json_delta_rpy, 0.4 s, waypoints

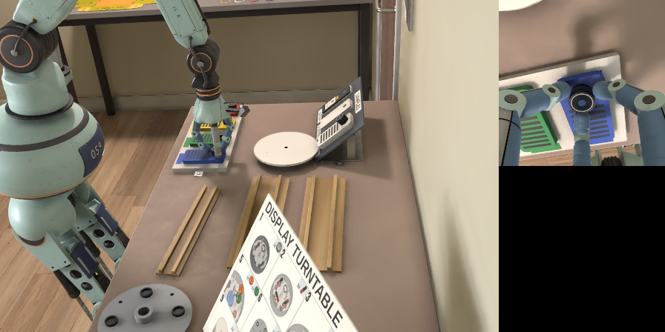R 409 13 43, 0 0 -100, -68 -73 0, 29, tips 0 -22 146, 19 11 146, -20 12 146. Base. Camera 728 -1278 803, -15 84 -53, 99 12 -10

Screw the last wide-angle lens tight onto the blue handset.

{"arm": {"rotation": {"roll": 0.4, "pitch": -0.2, "yaw": 47.9}, "grip": 0.24, "thumb": {"thumb_x": 0.0, "thumb_y": -2.5, "thumb_z": 0.5}, "index": {"index_x": 2.4, "index_y": 2.3, "index_z": 0.5}, "middle": {"middle_x": -2.2, "middle_y": 0.9, "middle_z": 1.0}}, "base": {"forward": 0.0, "left": -0.3, "turn_left": 0.0}}
